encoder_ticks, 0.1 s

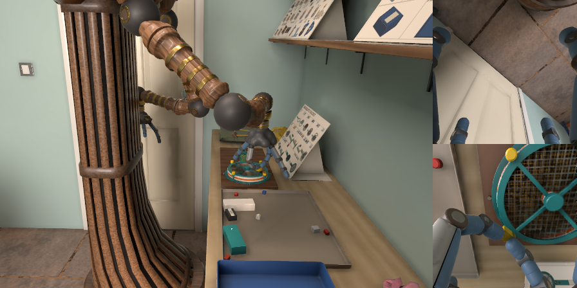R joints 42 56 -108 110 51 -88 31, 521 -71 78, 1 -2 -100, 73 69 -1, 11, tips 0 -15 163, 139 0 163, 0 16 163, -139 0 163. L joints 15 27 131 118 -20 -100 -63, -117 519 1, 0 0 -100, 0 -100 0, 195, tips 0 110 179, 110 0 179, 0 -110 179, -110 0 179. Torso joints 508. Base. Camera 337 -1375 611, 0 95 -31, 100 1 2
2522,2686,820,3302,2633,1041,2406,11,0,-15,163,139,0,163,0,16,163,-139,0,163,2223,2352,3537,3393,1819,915,1330,195,0,110,179,110,0,179,0,-110,179,-110,0,179,508,0,0,2048

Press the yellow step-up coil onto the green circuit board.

2450,2648,860,3279,2610,1011,2522,8,0,-14,162,140,0,163,0,13,162,-140,0,162,2224,2351,3537,3393,1819,915,1330,195,0,110,179,110,0,179,0,-110,179,-110,0,179,508,0,0,2048
